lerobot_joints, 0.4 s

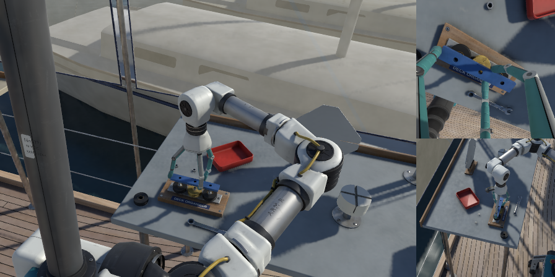R joints 112 32 -96 94 -80 93 -28, 539 -69 77, 0 -5 -100, -2 -100 5, 78, tips 0 -98 199, 17 9 202, -17 9 202. Torso joints 245. Camera -216 -291 855, 77 20 -61, 28 -96 4
{"j1.pos": 111.7, "j2.pos": 32.1, "j3.pos": -96.2, "j4.pos": 93.9, "j5.pos": -79.8, "j6.pos": 93.2, "j7.pos": -27.8, "grip.pos": 45, "thumb_x.pos": 0.0, "thumb_y.pos": -97.8, "thumb_z.pos": 199.4, "index_x.pos": 17.5, "index_y.pos": 9.0, "index_z.pos": 201.9, "middle_x.pos": -16.9, "middle_y.pos": 8.6, "middle_z.pos": 201.9, "t1.pos": 245.4}

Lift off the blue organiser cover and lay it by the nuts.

{"j1.pos": 111.8, "j2.pos": 29.5, "j3.pos": -95.9, "j4.pos": 89.4, "j5.pos": -79.6, "j6.pos": 93.9, "j7.pos": -29.6, "grip.pos": 36, "thumb_x.pos": 0.0, "thumb_y.pos": -92.7, "thumb_z.pos": 201.1, "index_x.pos": 7.3, "index_y.pos": 4.3, "index_z.pos": 199.3, "middle_x.pos": -6.4, "middle_y.pos": 4.0, "middle_z.pos": 199.2, "t1.pos": 245.4}
